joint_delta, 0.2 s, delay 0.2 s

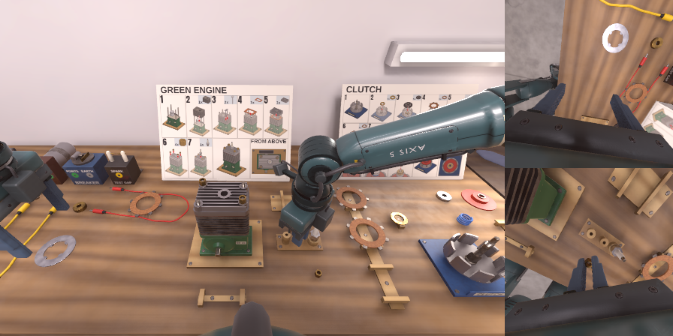R joints 109 29 -121 115 -84 64 33, 387 -103 88, 1 0 -100, 73 -69 1, 12. L joints 120 83 -112 123 -83 95 -51, 346 361 185, 0 0 -100, 100 -1 0, 84. Torso joints 370. Base. Head 0 40. Camera 114 0 508, 77 0 -64, 0 -100 0

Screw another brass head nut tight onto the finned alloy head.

R522500566483555565102495 L501500501500501501500500 B500500500 E499500
